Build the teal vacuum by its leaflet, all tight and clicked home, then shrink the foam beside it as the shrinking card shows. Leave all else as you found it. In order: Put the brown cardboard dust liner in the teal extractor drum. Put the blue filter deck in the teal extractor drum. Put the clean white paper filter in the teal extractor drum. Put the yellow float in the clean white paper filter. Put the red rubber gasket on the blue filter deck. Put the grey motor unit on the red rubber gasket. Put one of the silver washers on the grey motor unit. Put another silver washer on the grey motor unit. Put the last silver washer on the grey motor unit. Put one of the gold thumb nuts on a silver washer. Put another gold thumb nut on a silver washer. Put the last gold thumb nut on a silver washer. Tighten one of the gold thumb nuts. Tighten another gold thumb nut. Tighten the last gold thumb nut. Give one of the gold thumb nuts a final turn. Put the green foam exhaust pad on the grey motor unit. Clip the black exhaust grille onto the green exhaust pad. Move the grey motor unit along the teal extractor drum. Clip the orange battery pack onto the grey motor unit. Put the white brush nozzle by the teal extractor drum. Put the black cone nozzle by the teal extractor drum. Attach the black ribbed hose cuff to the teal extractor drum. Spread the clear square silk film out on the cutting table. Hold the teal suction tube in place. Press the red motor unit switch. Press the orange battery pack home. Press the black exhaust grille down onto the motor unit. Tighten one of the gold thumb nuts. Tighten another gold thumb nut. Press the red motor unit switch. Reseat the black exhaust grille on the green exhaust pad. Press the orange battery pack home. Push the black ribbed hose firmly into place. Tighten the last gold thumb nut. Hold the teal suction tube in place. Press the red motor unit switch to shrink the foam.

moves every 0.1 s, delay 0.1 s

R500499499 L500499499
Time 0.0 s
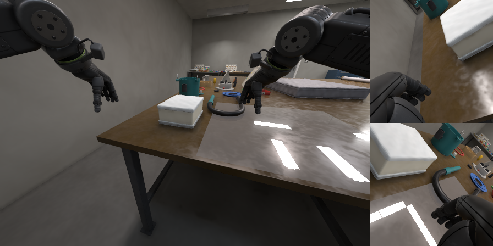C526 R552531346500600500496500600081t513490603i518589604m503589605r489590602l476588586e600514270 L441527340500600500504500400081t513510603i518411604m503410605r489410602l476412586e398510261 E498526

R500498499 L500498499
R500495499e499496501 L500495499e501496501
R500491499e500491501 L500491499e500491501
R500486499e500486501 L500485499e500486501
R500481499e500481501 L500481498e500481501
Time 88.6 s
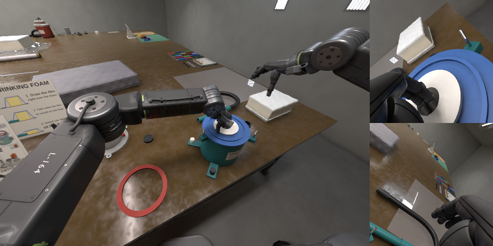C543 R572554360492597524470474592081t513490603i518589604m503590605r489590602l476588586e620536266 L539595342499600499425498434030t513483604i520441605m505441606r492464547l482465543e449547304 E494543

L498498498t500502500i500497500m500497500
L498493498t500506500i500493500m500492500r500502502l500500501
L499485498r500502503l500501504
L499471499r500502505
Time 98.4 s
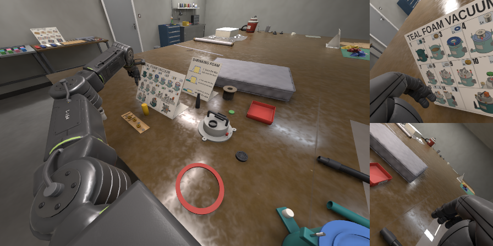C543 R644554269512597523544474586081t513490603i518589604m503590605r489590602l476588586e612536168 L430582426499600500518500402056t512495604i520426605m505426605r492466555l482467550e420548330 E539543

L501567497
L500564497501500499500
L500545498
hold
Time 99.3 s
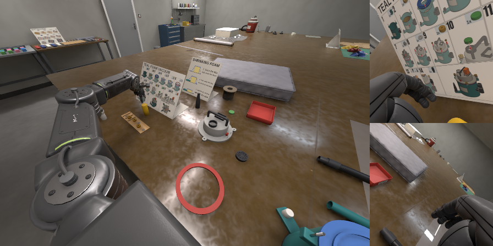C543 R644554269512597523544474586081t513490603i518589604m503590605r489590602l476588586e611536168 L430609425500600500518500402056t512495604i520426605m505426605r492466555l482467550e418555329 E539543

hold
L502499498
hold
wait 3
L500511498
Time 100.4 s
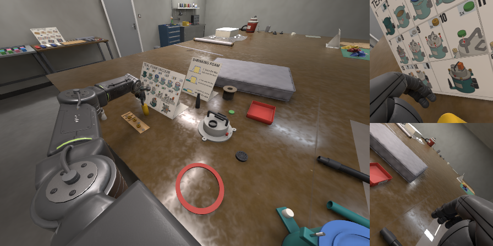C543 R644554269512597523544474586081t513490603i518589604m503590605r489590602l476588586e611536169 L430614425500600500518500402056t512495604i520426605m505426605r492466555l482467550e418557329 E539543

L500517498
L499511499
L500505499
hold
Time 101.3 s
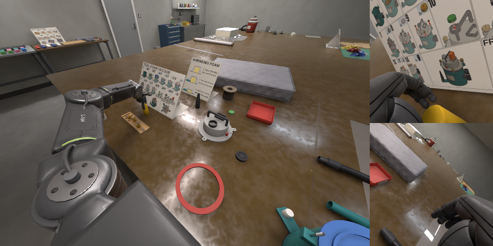C543 R644554269512597523544474586081t513490603i518589604m503590605r489590602l476588586e611536168 L430621425500600499518500402049t512491604i520431605m505429606r492466555l482467550e420558330 E539543

Lt500495500i500505500m500505500
Lt500496500i500505500m500505500
Lt500496500i500505500m500505500
Lt500496500i500505500m500505500
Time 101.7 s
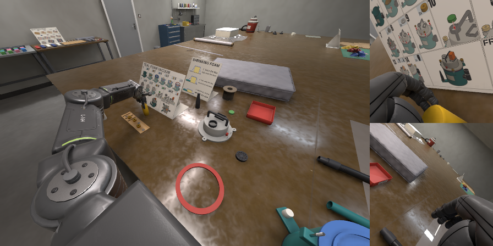C543 R644554269512597523544474586081t513490603i518589604m503590605r489590602l476588586e611536168 L430621425500600499518500402039t513487604i520436605m505434606r492466555l482467550e420558330 E539543

Lt500496500i500505500m500506500
Lt500501500i500505500m500503500
Lt500497500i499501500m500502499
Lt501487498i499504499m500505498r500500499l500500499
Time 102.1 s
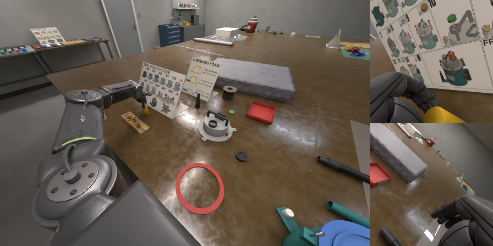C543 R644554269512597523544474586081t513490603i518589604m503590605r489590602l476588586e611536168 L430621425500600499518500402035t512487605i521440605m505438606r492466555l482467550e420558330 E539543

Lt502477495i499507498m500509497r500500497l500500498
Lt502476494i499510498m500510497
Lt502477493i499512497m500512496l500500498
Lt501477494m499513496r500500498l500500498
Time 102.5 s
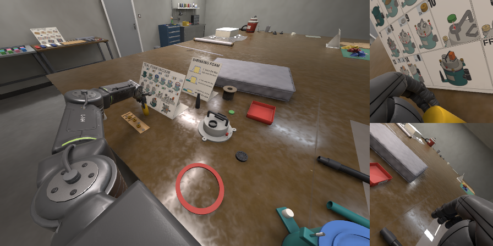C543 R644554269512597523544474586081t513490603i518589604m503590605r489590602l476588586e611536168 L430622425500600499518499402032t513483604i520440605m506438605r492466553l482467547e420558330 E539543

Lr500500498
Lr500500498l501499498
hold
L500497499m500512496r500500498l500499498
L500488498
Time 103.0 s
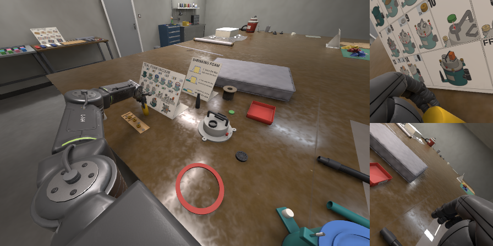C543 R644554269512597523544474586081t513490603i518589604m503590605r489590602l476588586e611536168 L430621425500600499518499402032t513484604i521441605m505438605r492466550l483466545e420558330 E539543

L503478496500501500500
L521474486500506500500r500499498l500499499
L541476474501512500500
L556480465501517500500
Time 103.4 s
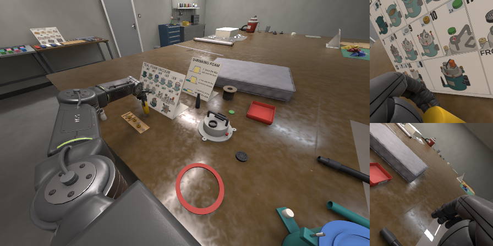C543 R644554269512597523544474586081t513490603i518589604m503590605r489590602l476588586e612536168 L434615422500600500514500401032t512484604i521441605m505438605r492465548l482465544e418556329 E539543

L562482460500519499500
L564483460499519499500r499499499
L565484459499519499500
L565484459499519500500
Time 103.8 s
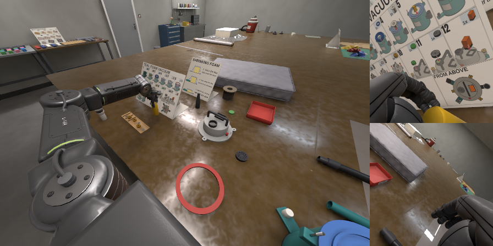C543 R644554269512597523544474586081t513490603i518589604m503590605r489590602l476588586e612536169 L455609410499600500493500400032t512484604i521441605m505438605r492465547l482465543e412555324 E539543

L565484459499520500500
L564484458499520500500
L563484457499520499500
Re500499501 L561485454499520499500e510495508
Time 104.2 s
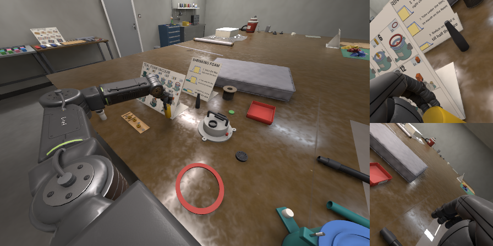C543 R644554269512597523544474586081t513490603i518589604m503590605r489590602l476588586e611536169 L477604396499600500471500404032t512484604i521441605m505438605r491464547l482465543e412554324 E539543

L558485451500520499500e512494509
L557484449500519499500e514493510
L556484447499519500500
L555484447499519500500
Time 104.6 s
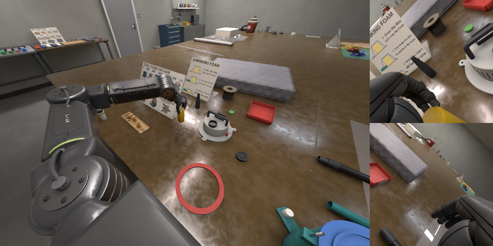C543 R644554269512597523544474586081t513490603i518589604m503590605r489590602l476588586e611536169 L497599380500600501450501413032t512484604i521441605m505438605r491464547l482465543e415553327 E539543

L555485447499520500500
L555485447499520500500
L555485447499520499500e536490518
L553485446499519499500e537488517
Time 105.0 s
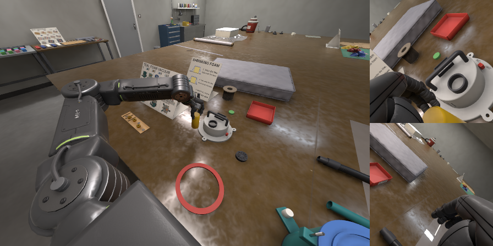C543 R644554269512597523544474586081t513490603i518589604m503590605r489590602l476588586e611536169 L516594362499600501432500427032t512484604i521441605m505438605r491464547l482465543e423551332 E539543

L552485444500519499500e541486516
L549484442500519500500
L546484440499519500500
L544485439499519500500
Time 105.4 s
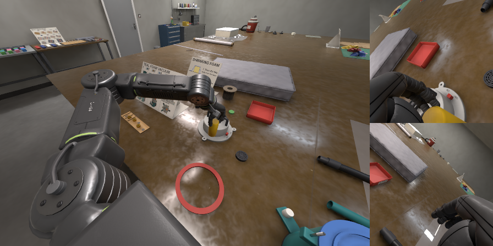C543 R644553269512597523545474586081t513490603i518589604m503590605r489590602l476588586e611536169 L535587341499600501415500447032t512484604i521441605m505438605r491464547l482465543e440545339 E539543

L543485438499519500500
L543485438499519499500
L543485438500519499500e556486502
L543485438500519499500e558485498
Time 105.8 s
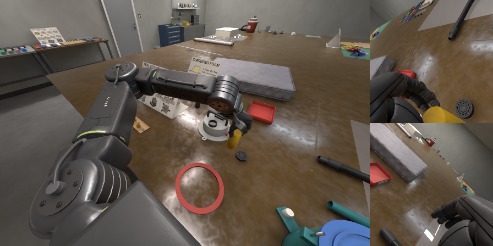C543 R644554269512597523545474586081t513490603i518589604m503590605r489590602l476588586e611536169 L551582320499600501406500467032t512484604i521441605m505438605r491464547l482465543e458541341 E539543

L543485438500519500500e561484493
L542485438499518500500e561486489
L540485436499518499500e561488484
L538485435499518499500e558489481
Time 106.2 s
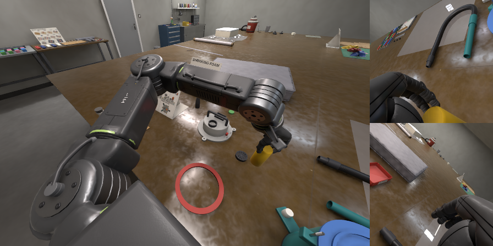C543 R644554269512597523545474586081t513490603i518589604m503590605r489590602l476588586e611536169 L563578302499600501401499485032t512484604i521441605m505438605r491464547l482465543e474537340 E539543

L535486434500518499500e556490477
L534485434500518499500e555492473
L534485433499518499500e554492468
L533487432499518499500
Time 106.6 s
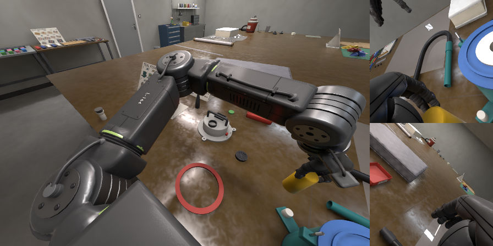C543 R644554269512597523545474586081t513490603i518589604m503590605r489590602l476588586e611536169 L576574279499600501400499507032t512484604i521441605m505438605r491464547l482465543e494532332 E539543

L532489432499517499500
L531493431500517499500e546491456
L530496431500517499500e543490452
L527503434500516499500e539497453
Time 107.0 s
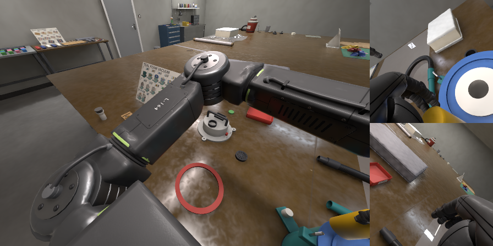C543 R644554269512597523545474586081t513490603i518589604m503590605r489590602l476588586e611536169 L587570256499600501404498527032t512484604i521441605m505438605r491464547l482465543e511530319 E539543

L523508441499514499500e534506457
L515507461499510499500
L508504481
hold
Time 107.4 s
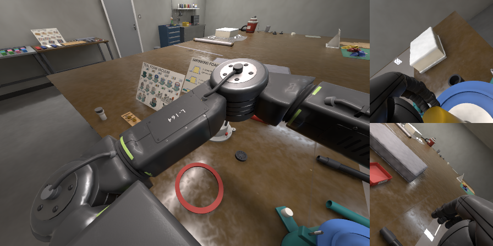C543 R644554270512597523545474586081t513490603i518589604m503590605r489590602l476588586e610536169 L595572238499600501409498542032t512484604i521441605m505438605r491464547l482465543e523530304 E539543

hold
L498499500
hold
hold
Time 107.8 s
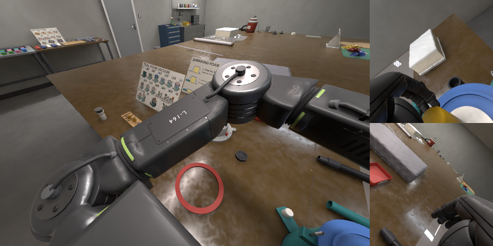C543 R644554270512597523544474586081t513490603i518589604m503590605r489590602l476588586e611536169 L596572237499600501409499542032t512484604i521441605m505438605r491464547l482465543e524530303 E539543

L498499500500500499500
hold
L497500501
hold
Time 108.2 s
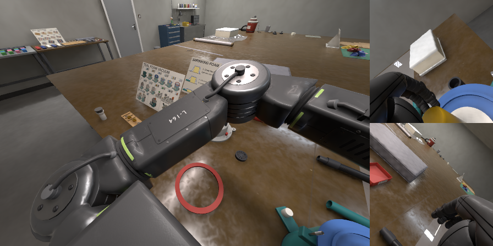C543 R644554270512597523545474586081t513490603i518589604m503590605r489590602l476588586e611536169 L595572237500600501409500542032t512484604i521441605m505438605r491464547l482465543e524530303 E539543

hold
hold
E499500
E485500
E458500
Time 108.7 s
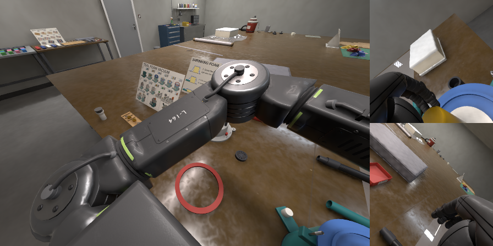C543 R644554270512597523544474586081t513490603i518589604m503590605r489590602l476588586e611536170 L595573238500600501409500542032t512484604i521441605m505438605r491464547l482465543e523530304 E539543

E424500
E393500
E370500
E357500
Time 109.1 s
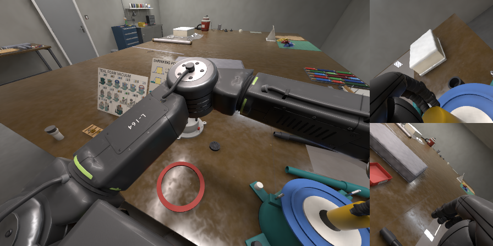C543 R622554316503597525513474596081t513490603i518589604m503590605r489590602l476588586e624536210 L587573269500600501400500510032t512484604i521441605m505438605r491464547l482465543e497530307 E520543

E357500
E369500
E393500
E426500
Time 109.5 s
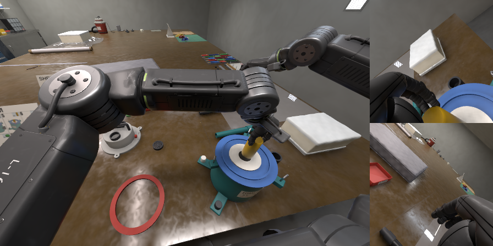C543 R551554370488597523456474586081t513490603i518589604m503590605r489590602l476588586e613536284 L548573312499600501413500451032t512484604i521441605m505438605r491464547l482465543e453530292 E485543

hold
hold
hold
hold
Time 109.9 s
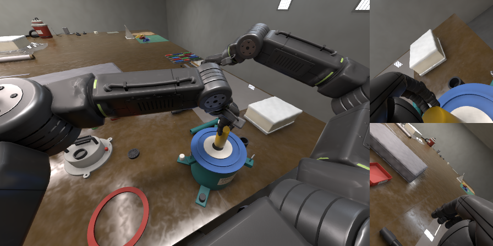C543 R523554377484597520441474576081t513490603i518589604m503590605r489590602l476588586e600536305 L532573320499600501424500436032t512484604i521441605m505438605r491464547l482465543e442530282 E474543

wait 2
Lt503477493i497512497m500511497
L499501498
L499505499500499501500
L499510499
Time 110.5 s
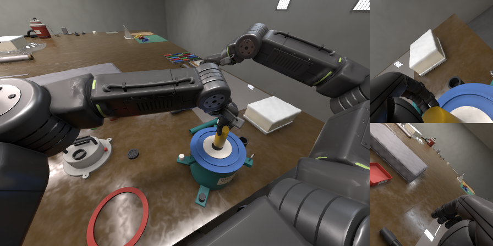C543 R522554377484597520441474576081t513490603i518589604m503590605r489590602l476588586e600536305 L531573320499600501424500435032t513483604i519440605m505438605r491464547l482465543e442530282 E474543

L499512499500499501500
L499514498
L499516498
L499520498t501477494i499512497
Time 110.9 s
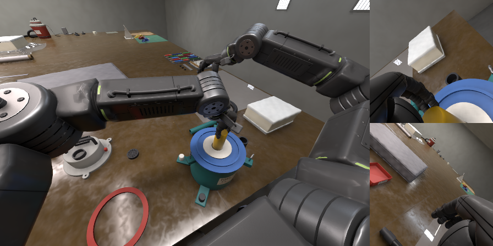C543 R522554377484597520441474576081t513490603i518589604m503590605r489590602l476588586e600536305 L531577320498600500424499434032t513483604i519440605m505438605r491464547l482465543e442532283 E474543

L499525498
L500527498
L500527498e501521505
L500525498e500524505
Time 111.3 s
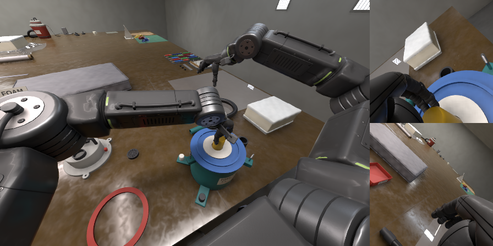C543 R522554377484597520441474576081t513490603i518589604m503590605r489590602l476588586e600536305 L531586320498600500424499434032t513483604i520440605m505438605r491464547l482465543e442535284 E474543

L499521498e500527505
L499516498
hold
hold
